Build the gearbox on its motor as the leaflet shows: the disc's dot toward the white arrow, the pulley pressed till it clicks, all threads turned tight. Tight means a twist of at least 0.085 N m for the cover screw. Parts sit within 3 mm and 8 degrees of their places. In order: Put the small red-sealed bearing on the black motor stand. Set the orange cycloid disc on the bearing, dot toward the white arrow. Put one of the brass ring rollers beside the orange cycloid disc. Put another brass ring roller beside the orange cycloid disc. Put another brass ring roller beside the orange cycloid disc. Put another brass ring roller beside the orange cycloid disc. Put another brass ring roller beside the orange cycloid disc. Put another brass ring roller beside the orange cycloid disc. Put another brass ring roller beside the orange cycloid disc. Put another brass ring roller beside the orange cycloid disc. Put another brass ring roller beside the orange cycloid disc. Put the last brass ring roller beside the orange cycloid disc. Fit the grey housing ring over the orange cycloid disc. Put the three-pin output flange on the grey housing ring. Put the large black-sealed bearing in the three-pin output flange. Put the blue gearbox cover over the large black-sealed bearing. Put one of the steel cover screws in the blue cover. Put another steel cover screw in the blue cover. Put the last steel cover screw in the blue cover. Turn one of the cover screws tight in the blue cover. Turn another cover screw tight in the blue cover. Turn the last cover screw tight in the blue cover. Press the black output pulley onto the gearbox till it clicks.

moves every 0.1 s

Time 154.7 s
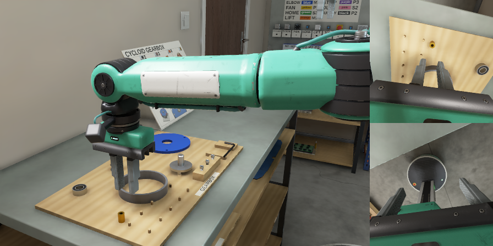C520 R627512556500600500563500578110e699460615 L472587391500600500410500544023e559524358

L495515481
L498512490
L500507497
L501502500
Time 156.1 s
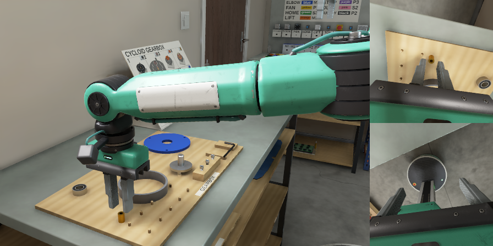C520 R627512556500600500563500578110e699460615 L471593386500600500410500544023e559524358

L501507499
L501509499
L501508499
hold
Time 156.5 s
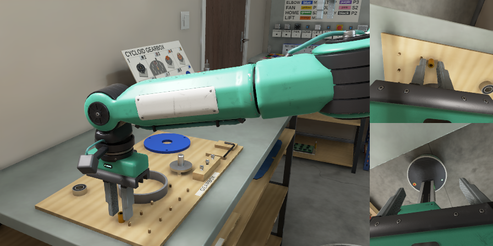C520 R627512556500600500563500578110e699460615 L470597386500600500410500544023e558523358

L502500500
L502499500500500500477
hold
L501498500
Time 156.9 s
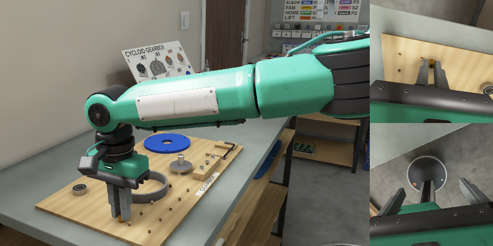C520 R627512556500600500563500578110e699460615 L470597386500600500410500544011e558523358

hold
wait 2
L501489501
L502479501
L503476504
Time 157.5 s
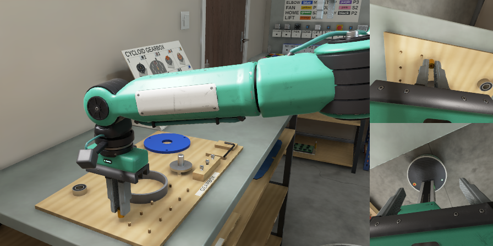C520 R627512556500600500563500578110e699460615 L470593386500600500410500544011e559524358

L505478510
L510482524
L515485537500502500500
L515490536500508500500
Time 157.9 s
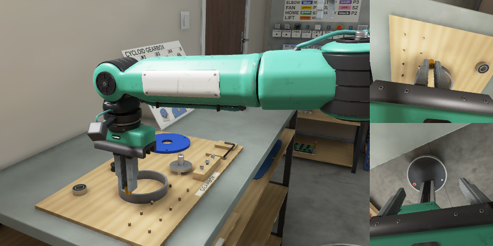C520 R627512556500600500563500578110e699460615 L474585396500600500411500545011e559524357

L513494531500513500500
L515496536501513499500
L518495544501512499500
L519494548500511500500
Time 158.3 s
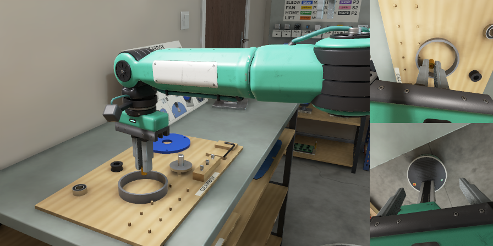C520 R627512556500600500563500578110e699460615 L480583412500600500421500561011e557522359

L520494549500511500500
L520494550500511500500
L520494550501511500500
L520494550501511500500e482489518
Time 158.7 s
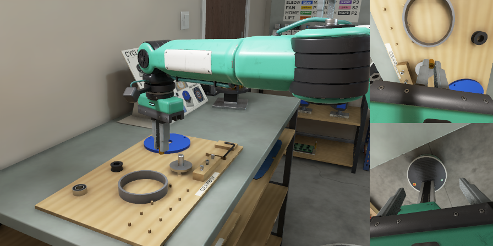C520 R627512556500600500563500578110e699460615 L488581433500600500432500573011e551520364

L521494550500511500500e480487522
L520494550500511500500e479487524
L520494550501511500500e478488527
L520493549501511500500e478485530
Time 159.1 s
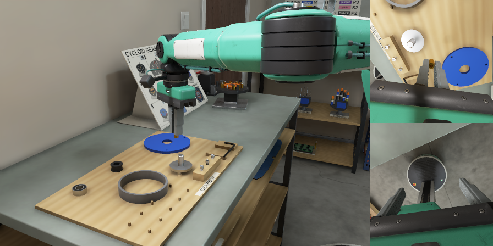C520 R627512556500600500563500578110e699460615 L497579455500600500445500584011e542514374

L520494549500511500500
L520494550500511500500
L520494550501511500500
L520494549501511500500
